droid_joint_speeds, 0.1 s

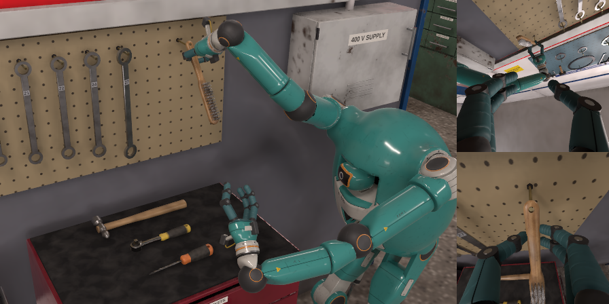R joints 139 0 73 57 47 94 -53, 520 -380 509, -2 -85 -53, -100 2 0, 15, tips 0 -15 145, 12 17 146, -12 17 146. L joints 86 16 -15 26 -23 96 -37, 606 -3 267, -25 -75 61, 86 11 49, 49, tips 0 34 145, 12 -32 147, -12 -33 147. Torso joints 428. Camera 1299 978 1007, -50 -73 -46, -84 54 4

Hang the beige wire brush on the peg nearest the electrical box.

[-0.24, -0.25, -0.14, 0.42, -0.08, -0.41, -0.07, 1.00, 0.000, 0.000, 0.000, 0.000, 0.000, 0.000, 0.000, 0.000, 0.000, 0.00, 0.00, 0.00, 0.01, 0.00, -0.01, 0.00, 0.60, 0.000, 0.000, 0.000, 0.000, 0.000, 0.000, 0.000, 0.000, 0.000, 0.000]
